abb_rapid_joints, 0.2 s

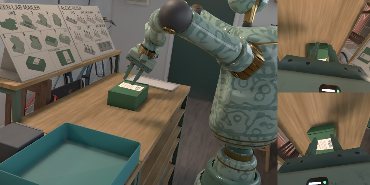R joints 126 25 -122 96 130 -72 -11, 532 -107 986, 11 9 -99, -99 -3 -11, 44. L joints 133 43 -123 124 101 -76 14, 493 189 1009, 42 0 -91, 91 3 42, 30. Torso joints 289. Base. Camera 128 1212 1321, 28 -90 -32, -94 -33 11
T_ROB_R: MoveAbsJ [126.0,24.5,-122.4,95.8,130.3,-71.8,-10.7], vmax, fine, tool0;
T_ROB_R: g_MoveTo 43.8;
T_ROB_L: MoveAbsJ [132.8,43.2,-123.1,124.2,100.8,-75.9,14.4], vmax, fine, tool0;
T_ROB_L: g_MoveTo 29.6;
Set_torso [289.0];
Set_base [0.0,0.0,0.0];

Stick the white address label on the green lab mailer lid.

T_ROB_R: MoveAbsJ [130.0,30.3,-124.4,100.2,128.0,-75.2,-10.7], vmax, fine, tool0;
T_ROB_R: g_MoveTo 51.8;
Set_base [0.1,0.0,0.0];
